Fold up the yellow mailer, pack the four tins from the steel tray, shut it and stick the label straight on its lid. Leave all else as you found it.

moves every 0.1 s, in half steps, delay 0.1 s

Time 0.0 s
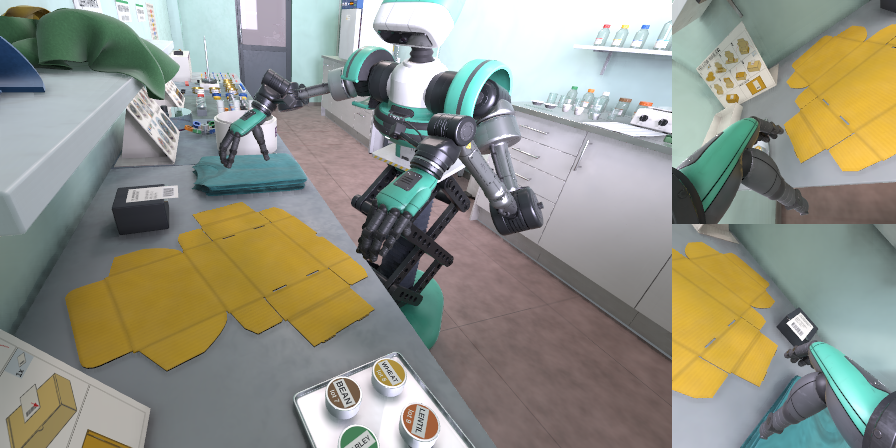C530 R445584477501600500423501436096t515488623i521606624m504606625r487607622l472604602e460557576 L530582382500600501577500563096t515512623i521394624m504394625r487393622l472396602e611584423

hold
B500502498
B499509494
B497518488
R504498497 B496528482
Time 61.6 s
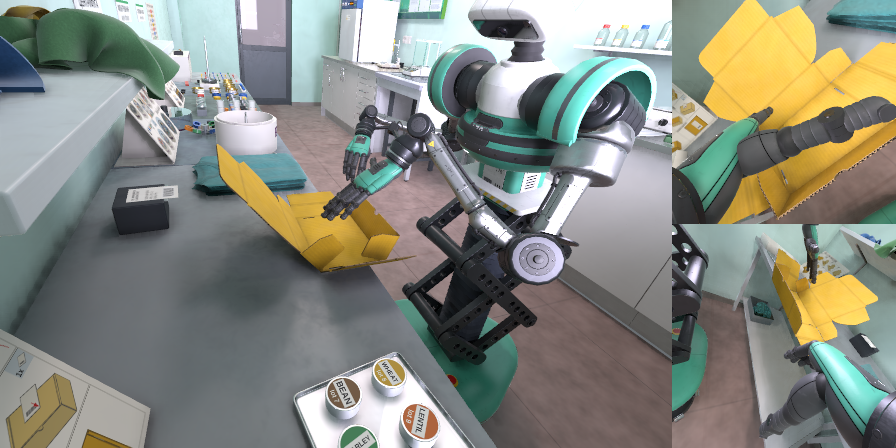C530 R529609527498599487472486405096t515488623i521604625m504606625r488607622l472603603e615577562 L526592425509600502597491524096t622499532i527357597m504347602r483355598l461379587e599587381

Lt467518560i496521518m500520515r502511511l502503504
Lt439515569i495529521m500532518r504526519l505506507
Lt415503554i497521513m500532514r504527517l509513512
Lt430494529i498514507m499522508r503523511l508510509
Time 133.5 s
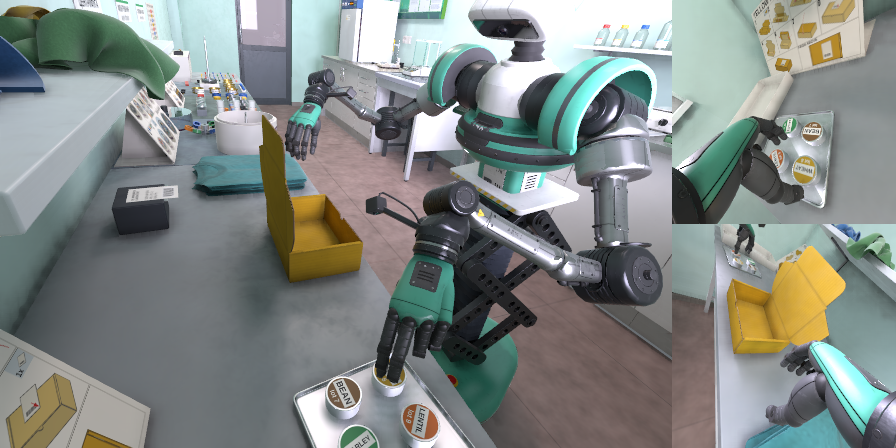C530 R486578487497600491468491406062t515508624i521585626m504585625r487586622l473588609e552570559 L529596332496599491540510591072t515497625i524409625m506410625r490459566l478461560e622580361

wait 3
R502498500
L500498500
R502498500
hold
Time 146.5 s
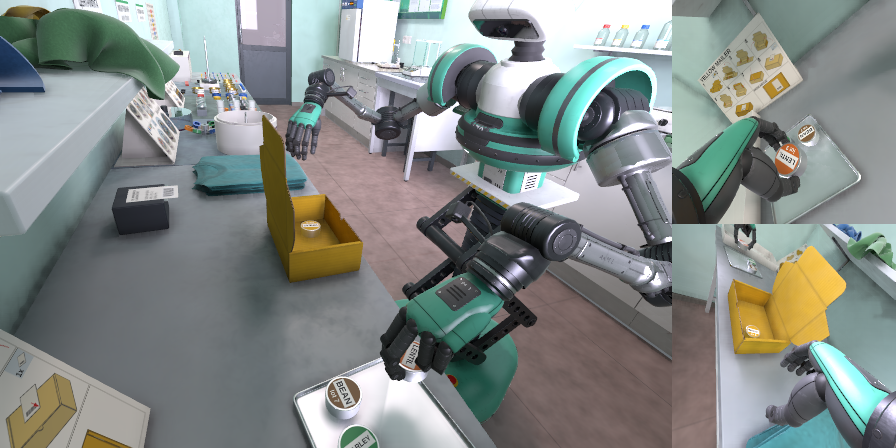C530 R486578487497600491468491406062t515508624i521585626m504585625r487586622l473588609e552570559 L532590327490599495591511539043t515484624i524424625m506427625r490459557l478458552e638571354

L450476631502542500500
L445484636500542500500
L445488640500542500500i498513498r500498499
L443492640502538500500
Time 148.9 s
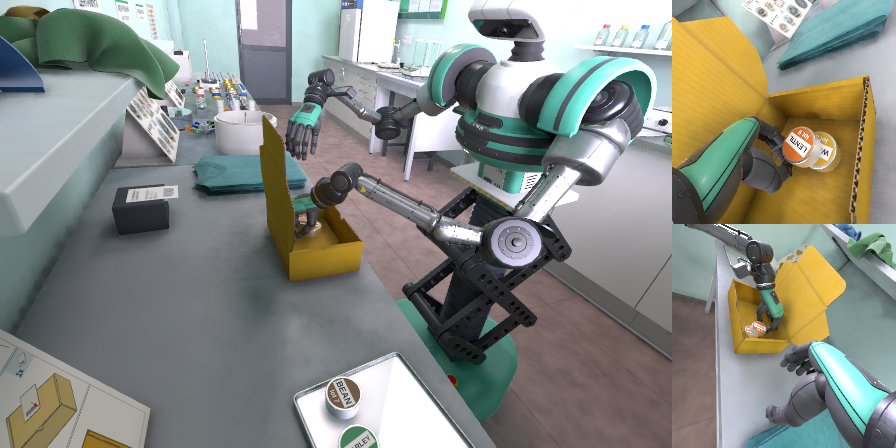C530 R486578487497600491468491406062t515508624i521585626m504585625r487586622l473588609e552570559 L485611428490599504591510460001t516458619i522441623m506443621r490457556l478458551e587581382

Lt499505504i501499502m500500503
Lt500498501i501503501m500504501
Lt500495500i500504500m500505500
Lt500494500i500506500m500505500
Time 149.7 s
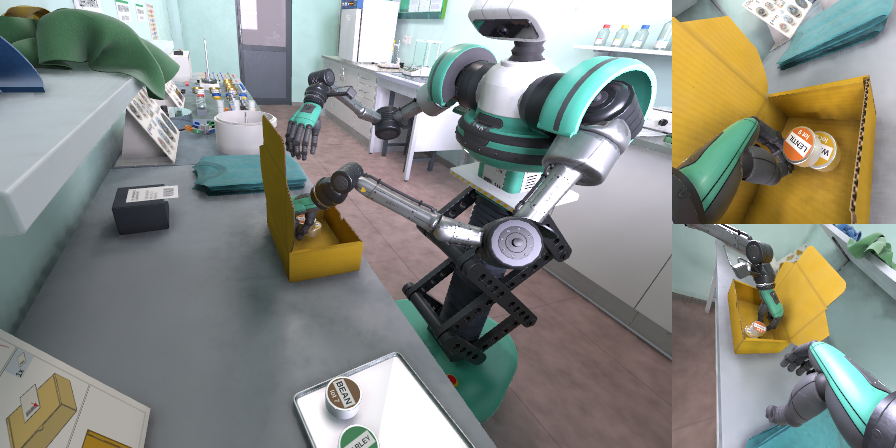C530 R486578487497600491468491406062t515508624i521585626m504585625r487586622l473588609e552570559 L485611428490599504591510460000t515460625i524446626m506448626r490460566l479461560e587581382

L498468496t500516500i499488500m500484500
L498458496t500517500i500483500m500483500
L500456500t500518500i500482500m500482500
L500454502t500518500i500481500m500482500
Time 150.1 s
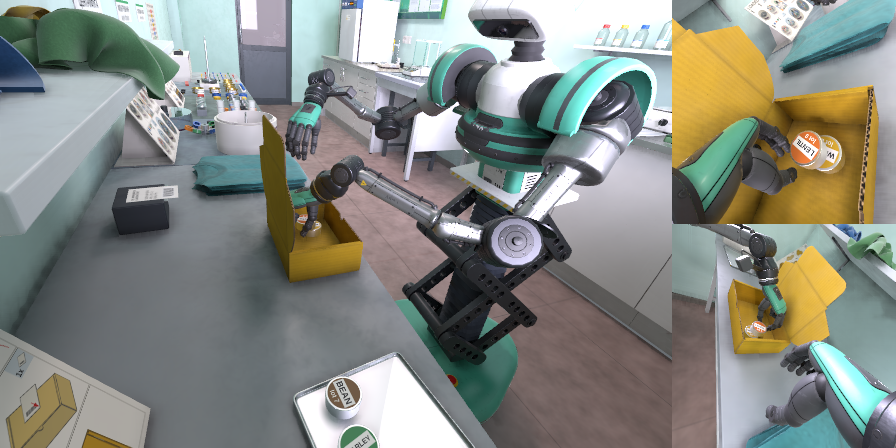C530 R486578487497600491468491406062t515508624i521585626m504585625r487586622l473588609e552570559 L484606427490599504591510460029t515475625i523432626m506431626r490460566l479461560e586579382

L502458504t500516500i500484500m500484500
L503470506
L507484511500502500500
L515492522500504500500
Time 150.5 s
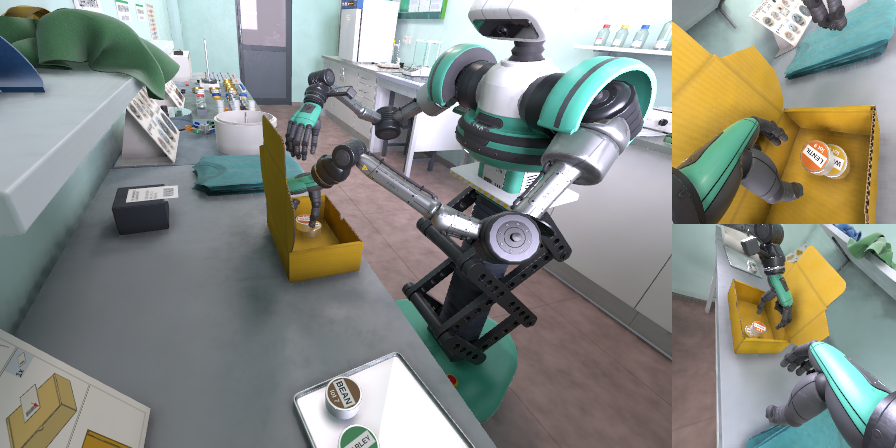C530 R486578487497600491468491406062t515508624i521585626m504585625r487586622l473588609e552570559 L485598428490599504591511460070t515495625i524411626m506410626r490460566l479461560e584577381

L522494531500506500500
L524496533500506500500
L521498529500506500500
L514500518
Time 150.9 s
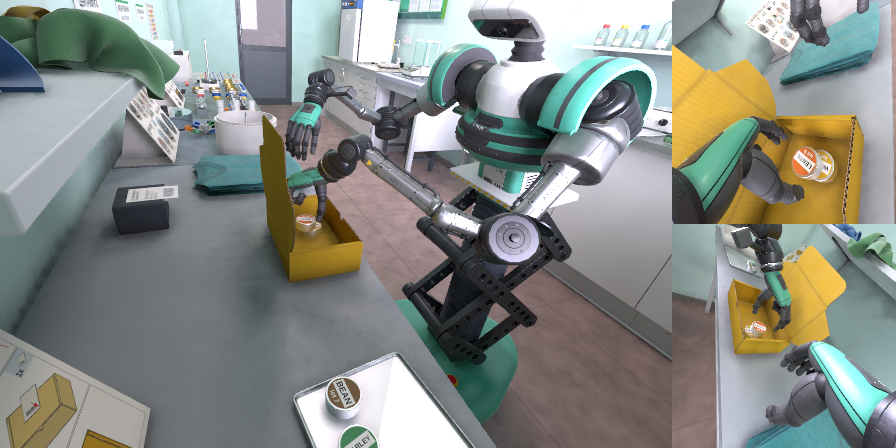C530 R486578487497600491468491406062t515508624i521585626m504585625r487586622l473588609e552570559 L488596433490599504589511457072t515497625i524410626m506409626r490460566l479461560e584578382

hold
hold
L500500500
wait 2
L500502500t500501500i500498500
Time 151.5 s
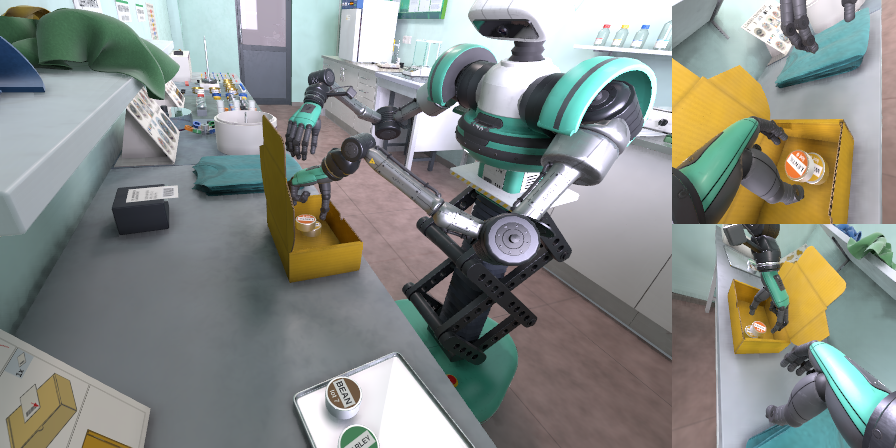C530 R486578487497600491468491406062t515508624i521585626m504585625r487586622l473588609e552570559 L490596435490599504589511455072t515497625i524410626m506409626r490460566l479461560e585579382

L500514502t500496500i500502500m500505500
L502528502t500496500
L502534502m500505500
L500528500t500497500i500503500m500505500
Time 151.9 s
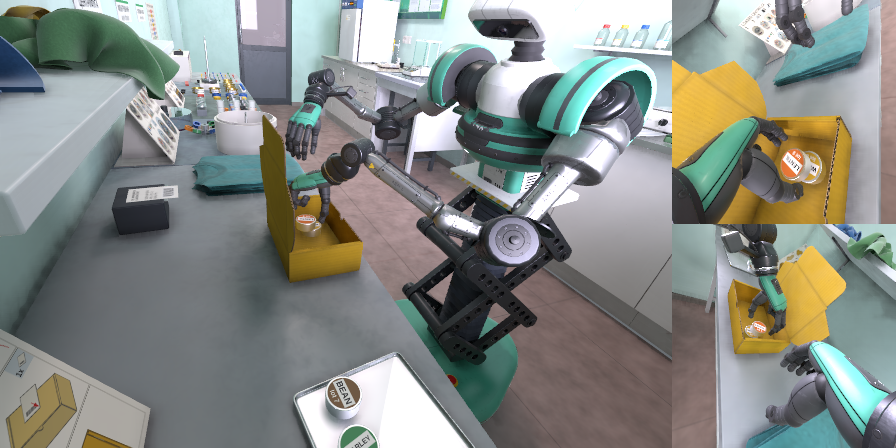C530 R486578487497600491468491406062t515508624i521585626m504585625r487586622l473588609e552570559 L490600436491599504589510455066t515494625i524411626m506413626r490460566l479461560e586580383

L500520500t500497500m500505500
L500512500t500497500i500503500m500505500
Lt500497500i500503500m500505500
Lt500497500i500503500m500505500
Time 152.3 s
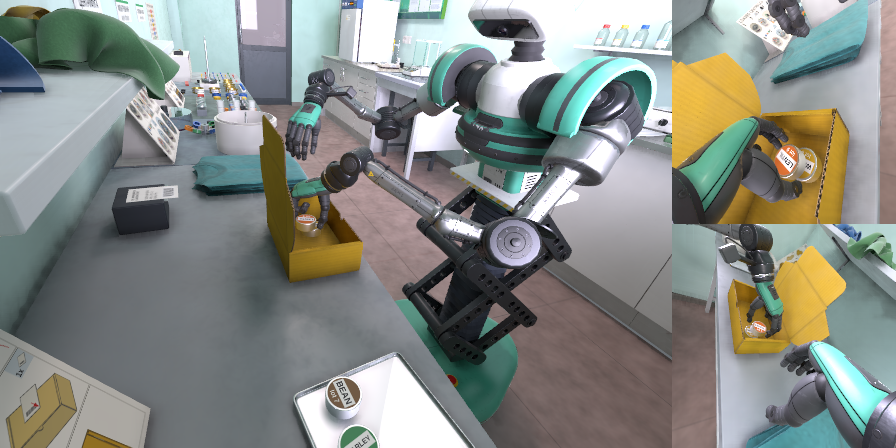C530 R486578487497600491468491406062t515508624i521585626m504585625r487586622l473588609e552570559 L490604436490599504589511455059t515491625i523415626m506419626r490460566l479461560e587581383

Lt500496500i500503500m500506500
Li500504500m500506500
Lt500496500i500504500m500506500
Lt500501500i500504500m500500499
Li500506499
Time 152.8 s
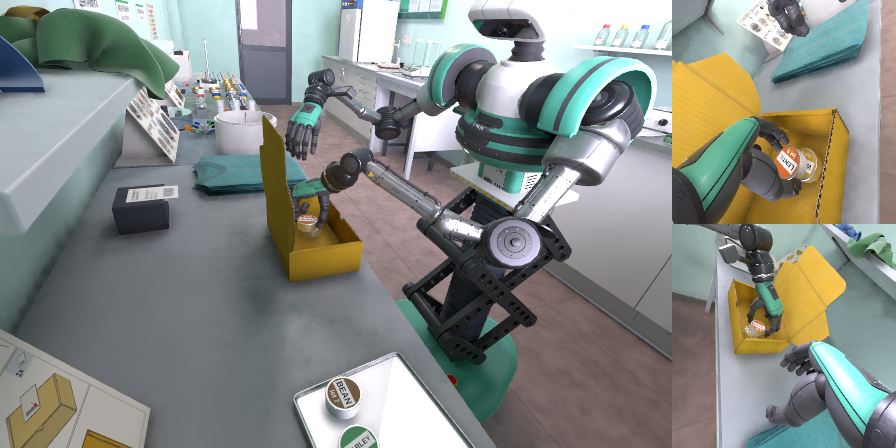C530 R486578487497600491468491406062t515508624i521585626m504585625r487586622l473588609e552570559 L490604436490599504589511455050t516488625i523420626m506426626r490460566l479461560e587581383

hold
Li500505500
Li500504500
Li500504500
Lt500491499m500503499r500500499l500499499
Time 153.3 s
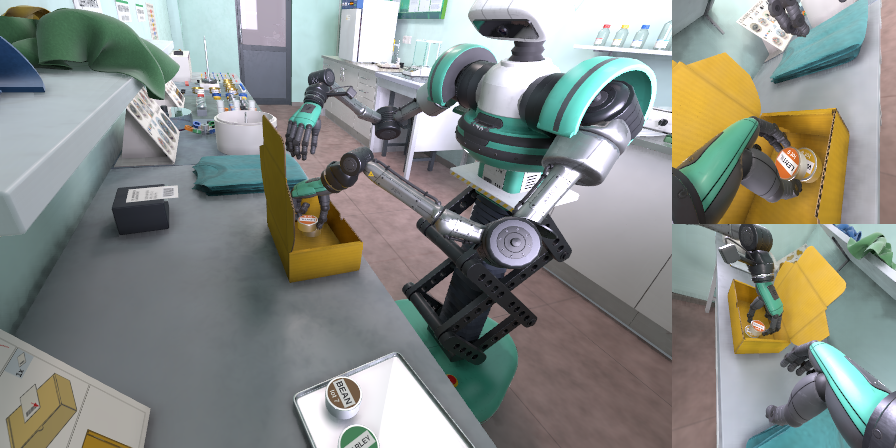C530 R486578487497600491468491406062t515508624i521585626m504585625r487586622l473588609e552570559 L490604436490599504589511455049t515490625i524427625m506425625r490460566l479461560e587581383

Lt501481498i499506499m500507499r500500497l501500498
Lt501475496i499510498m500510498l501500497
Lr500500497l501500497
Lt502476496i499514497m500513497r500500497
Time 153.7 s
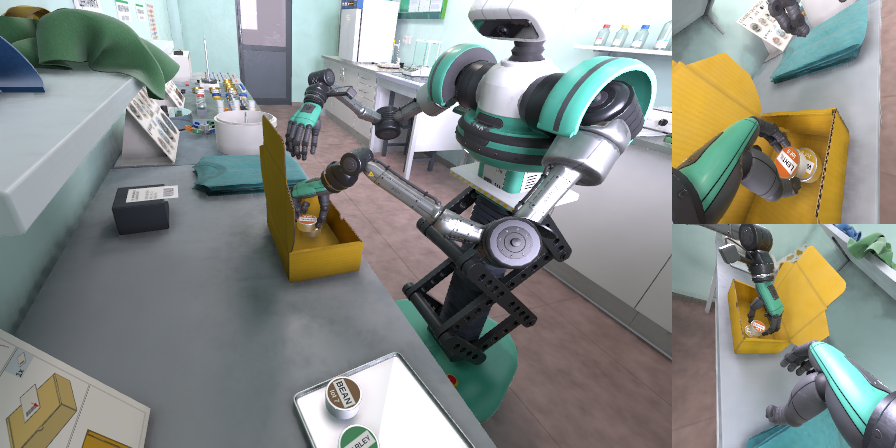C530 R486578487497600491468491406062t515508624i521585626m504585625r487586622l473588609e552570559 L490604436490599504589511455044t515486624i524427626m506426625r490460564l479461557e587581383

Lr500500497l500500498
Lr500500497l500500498
hold
Lt502475495r500500497l500499498
L500492498
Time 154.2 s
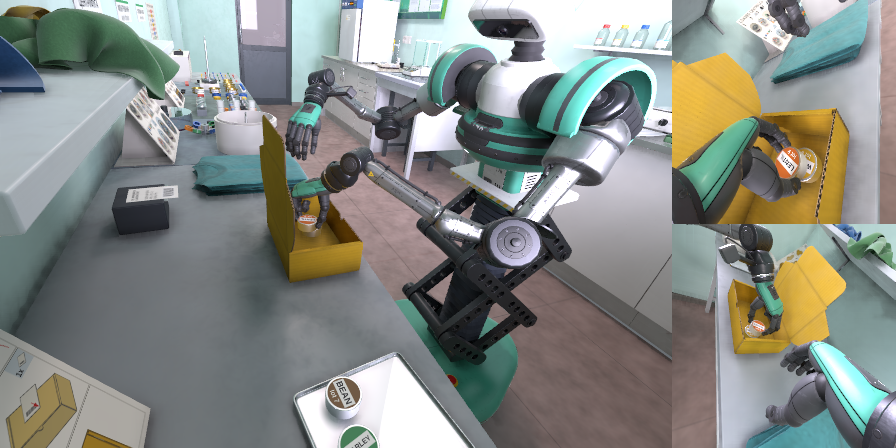C530 R486578487497600491468491406062t515508624i521585626m504585625r487586622l473588609e552570559 L490604436490599504589511455044t515487625i524428625m507427625r491460560l479461554e587581383

L498484496
L497482494r499499499l500499499
L497488496
L492494487500498500500
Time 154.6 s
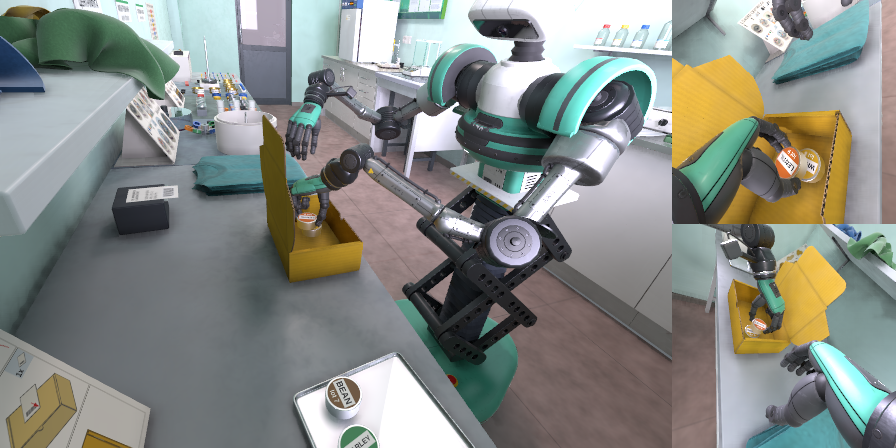C530 R486578487497600491468491406062t515508624i521585626m504585625r487586622l473588609e552570559 L490602435490599504589511455044t515487625i524428625m507427625r490459558l479460552e586580383

L485498476500494500500t503475495r500499499l500499499
L480500469500492500500
L481500472500494500500
L485506478r500498499
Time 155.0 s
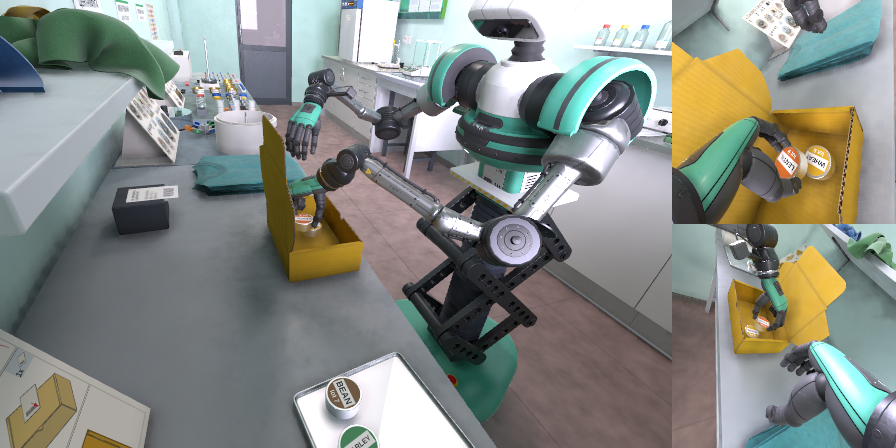C530 R486578487497600491468491406062t515508624i521585626m504585625r487586622l473588609e552570559 L487601431490599504590510458044t516487625i524428625m507427625r490458557l478458551e586579382

L490514485500498500500t501480497i498511498m499509497
L495522491t500483497i498509498m499508497
L498530496
L498534498t501482497i499510498
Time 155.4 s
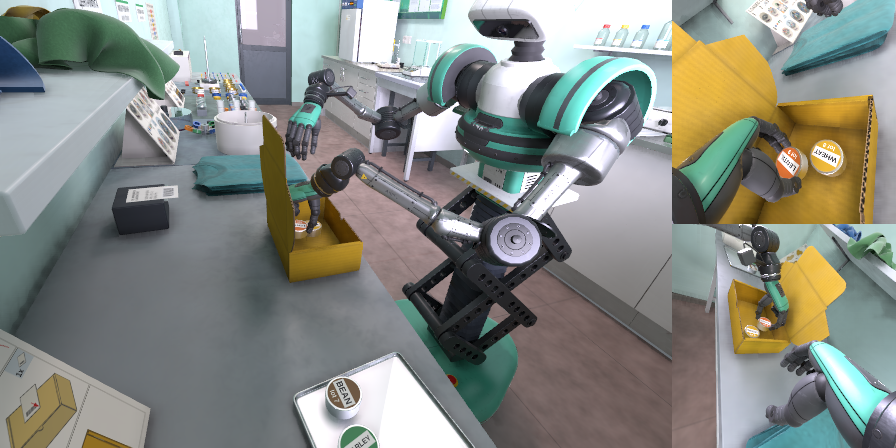C530 R486578487497600491468491406062t515508624i521585626m504585625r487586622l473588609e552570559 L485604427491599504591510460044t516486624i524428626m506427625r490457556l478458551e585579382

L500534500t501479497i499511498m500509497
L500524500t501476496i498512497m500510497
L502514500t501475496i498513497m500511497
hold
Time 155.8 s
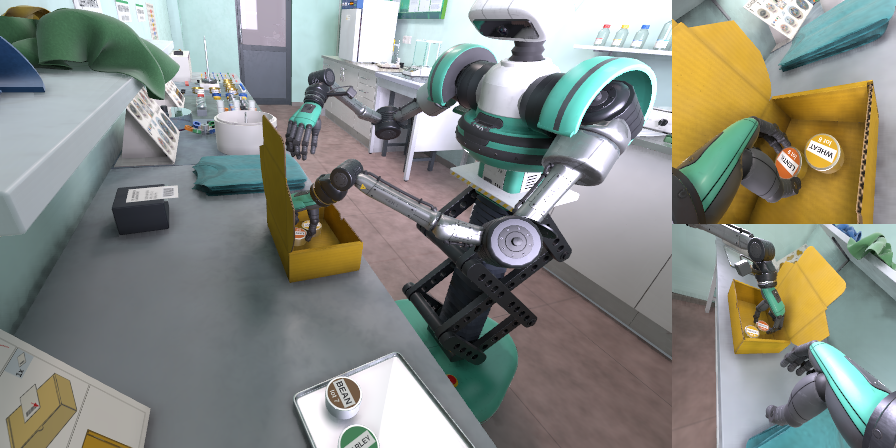C530 R486578487497600491468491406062t515508624i521585626m504585625r487586622l473588609e552570559 L484609427490599504591511460043t516486624i524428625m506428625r490457556l478458551e586580382

hold
L498500500m500512496
hold
hold
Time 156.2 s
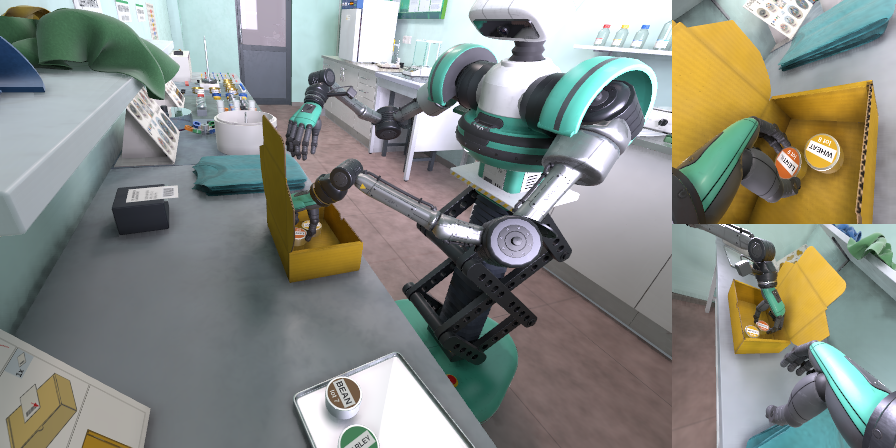C530 R486578487497600491468491406062t515508624i521585626m504585625r487586622l473588609e552570559 L484609427491599504591510460043t515486624i524428625m506428625r490457556l478458551e586580383

hold
hold
L500500500
hold
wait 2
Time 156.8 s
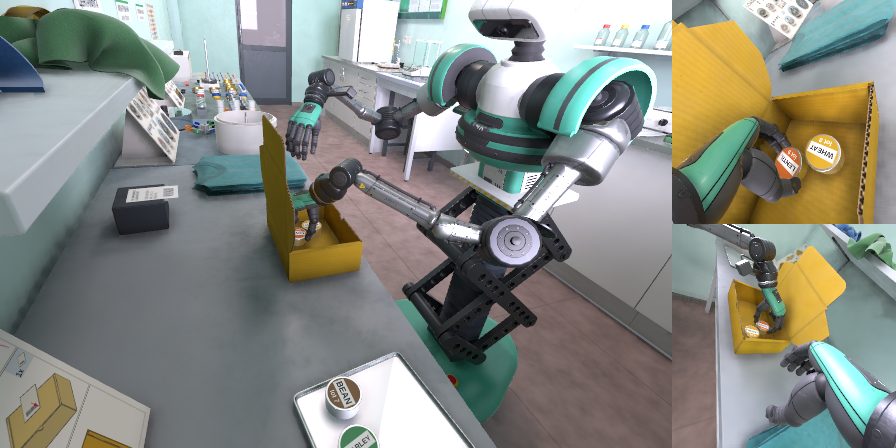C530 R486578487497600491468491406062t515508624i521585626m504585625r487586622l473588609e552570559 L484609427491599504591510460043t515486624i524428625m506428625r490457556l478458551e586580383

hold
L500500500
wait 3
Lt501487499i499506499m500506499
Lt500500499i500501500m500501500
Lt500501500i500499500m500499500
Lt500501500i500498500m500498500
Lt500501500i500498500m500498500
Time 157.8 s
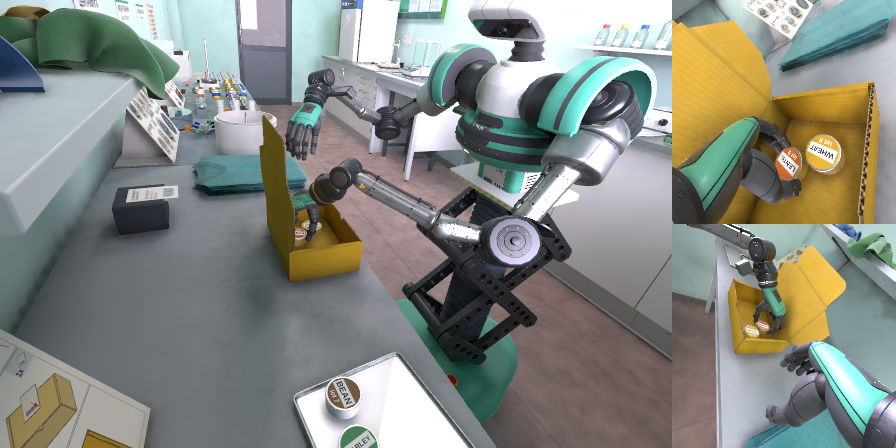C530 R486578487497600491468491406062t515508624i521585626m504585625r487586622l473588609e552570559 L484609427491599504591510460047t515489624i524427626m506426625r490457556l478458551e586580383

Lt500502500i500497500m500497500
Lt500506500i500490500m500490500r500502504l501502502
Lt500511500i500485500m500485500r500501503l501503503
Lt500507500m500487500r500502506l500502505
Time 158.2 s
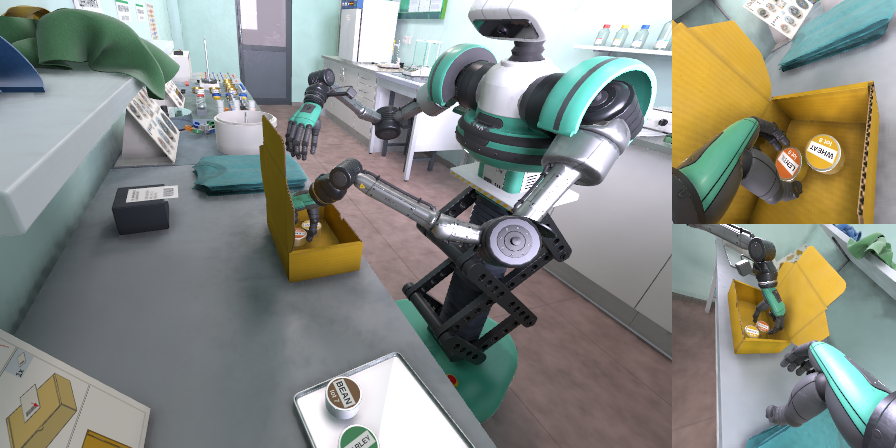C530 R486578487497600491468491406062t515508624i521585626m504585625r487586622l473588609e552570559 L484609427491599504591510460059t515493624i524419626m506419626r490458558l479460552e586580383

Lt500502500m500491499r500501504
Lm501495499r500500504l501500503
Lr500500502l501500502
Lr500500502
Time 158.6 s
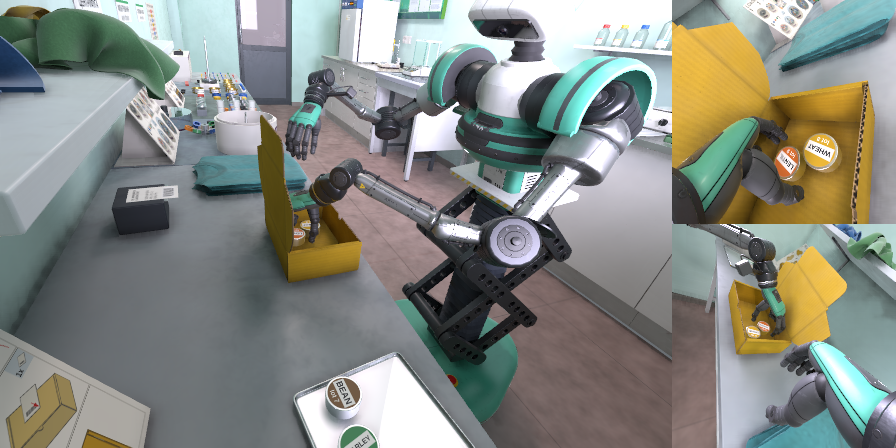C530 R486578487497600491468491406062t515508624i521585626m504585625r487586622l473588609e552570559 L484609427490599504591510460074t515497624i524410626m506407625r490459563l479461557e586580383

Lr500500502l500500502
Lr500500502
Lm500501501r500501501
L508482499m499501501r500501501
L522450499m499502501
L538422488500498500500m500502500
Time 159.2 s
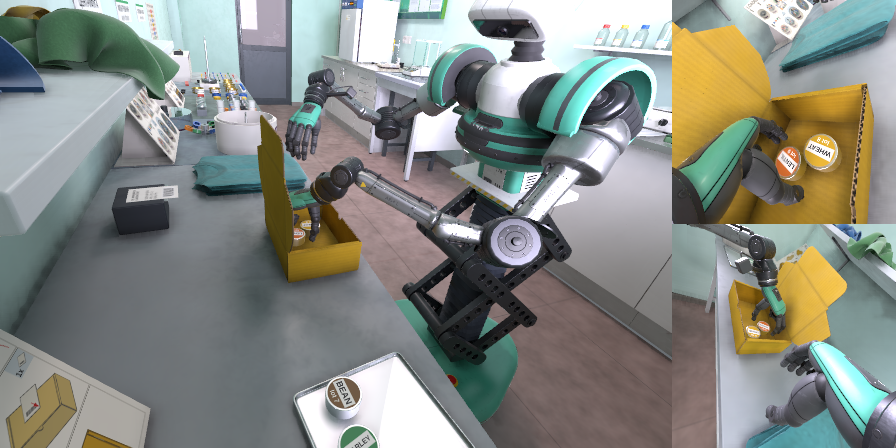C530 R486578487497600491468491406062t515508624i521585626m504585625r487586622l473588609e552570559 L485606427490599504591510460073t515497624i524410626m506407626r490460566l479461559e586580382

L548406473500494500500
L555408448500492500500
L558422420500488500500
L561446395502486500500
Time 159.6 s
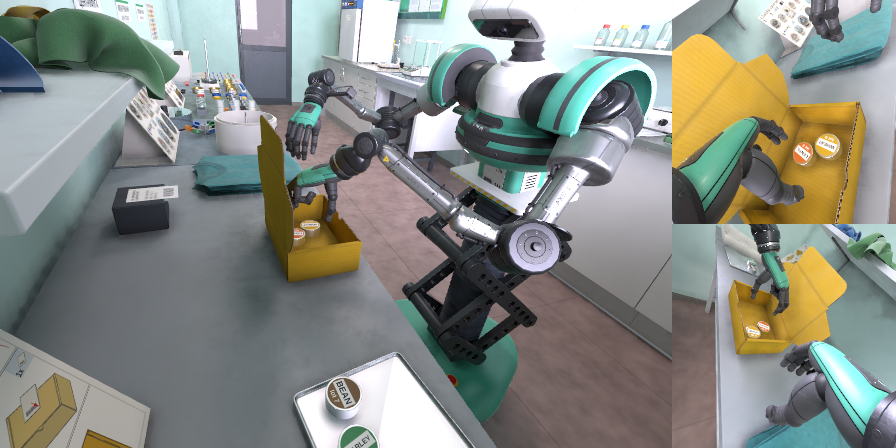C530 R486578487497600491468491406062t515508624i521585626m504585625r487586622l473588609e552570559 L495589420489599504592511464073t515497624i524410626m507409625r490460566l479461559e589578376

L561468376502484500500
L560484366500480498500
L559492360500478498500
L555496358500474500500
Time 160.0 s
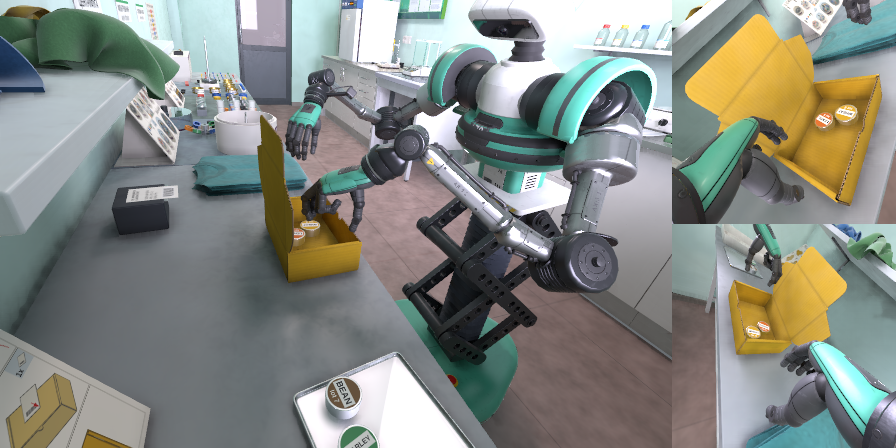C530 R486578487497600491468491406062t515508624i521585626m504585625r487586622l473588609e552570559 L507583395488599503596512476073t515497624i524410626m507409625r490460566l479461559e603577363

L551500357500468500500
L539504360500458498500
L519506363498446498500
L500510367498442498500
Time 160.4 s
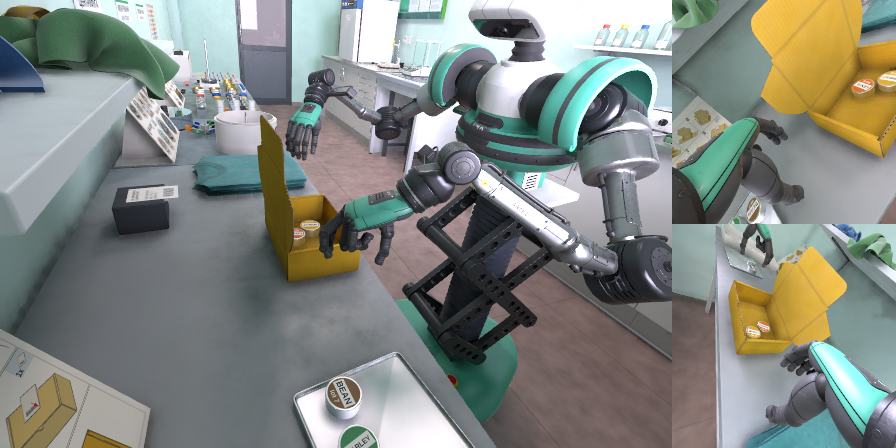C530 R486578487497600491468491406062t515508624i521585626m504585625r487586622l473588609e552570559 L516583366488599501599512501073t515497624i524410626m507409625r490460566l479461559e621573354

L486512367500444498500
L479516371500450498500
L479522375498456498500
L485538389498464498500
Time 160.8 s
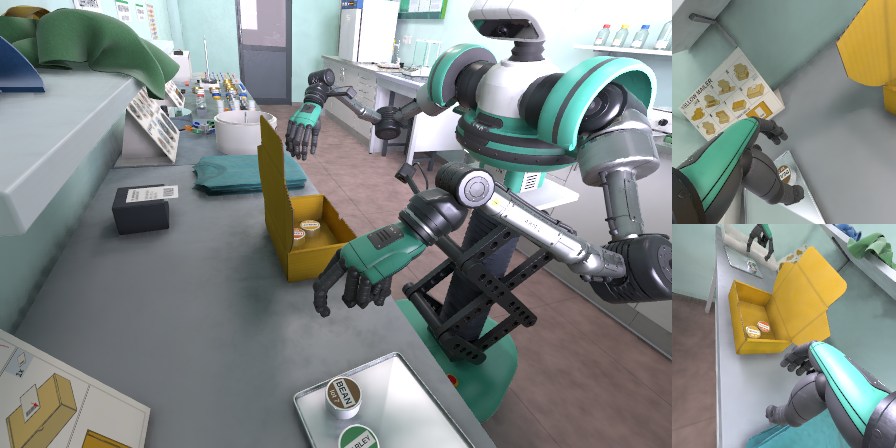C530 R486578487497600491468491406062t515508624i521585626m504585625r487586622l473588609e552570559 L513586340490599497592511537073t515497624i524410626m507409625r490460566l479461559e620571353

L495558409498474500500
L501556438498484500500
L502532470
L499508492
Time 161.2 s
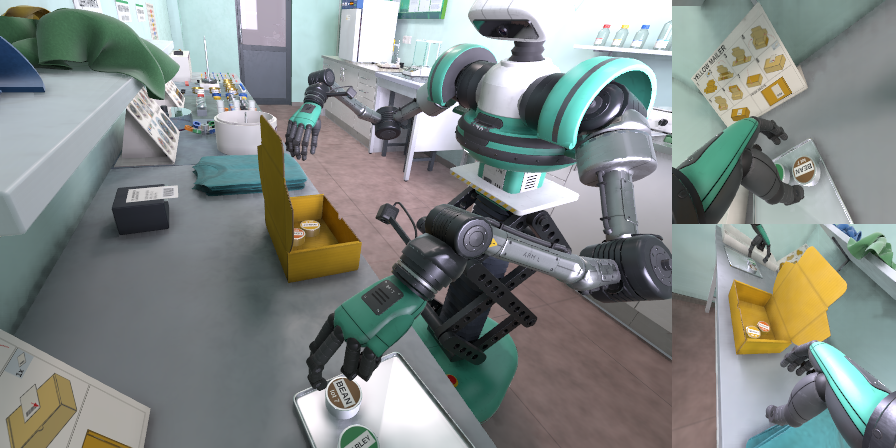C530 R486578486497600491468491406062t515508624i521585626m504585625r487586622l473588609e552570559 L512595323491600495585510551073t515497624i524410626m507409625r490460566l479461559e618572354

hold
hold
L496532500t500495500i500504500m500505500
L494560499
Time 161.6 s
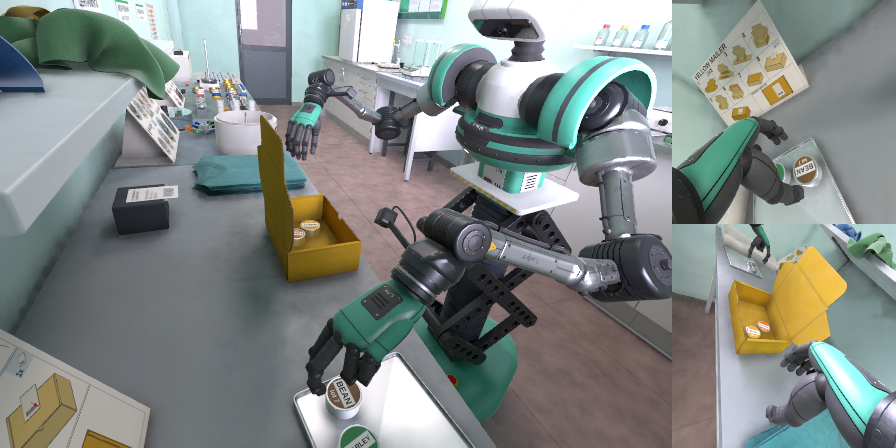C530 R486578487497600491468491406062t515508624i521585626m504585625r487586622l473588609e552570559 L512596323491599494585510551072t515497624i524410626m507409625r490460566l479461559e618572354

L496572500t500495500m500505500
L498556500t500495500i500504500m500505500
L500538500t500495500i500504500m500505500
L500522502t500496500i500504500m500505500
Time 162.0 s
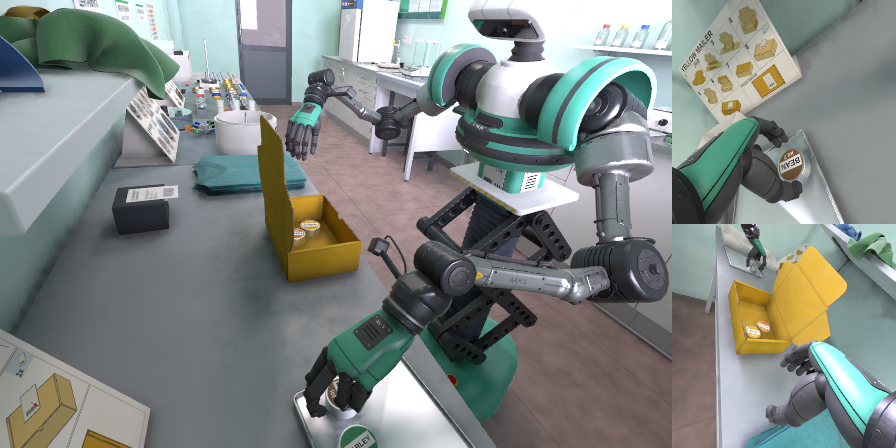C530 R486578487497600491468491406062t515508624i521585626m504585625r487586622l473588609e552570559 L511609323491599495585510551059t515490624i524416626m507417626r490460566l479461559e618575357

Lt500496500i500504500m500505500
L500502500t500496500i500505500m500505500
Lt500496500i500505500m500505500
Lt500496500i500505500m500506500
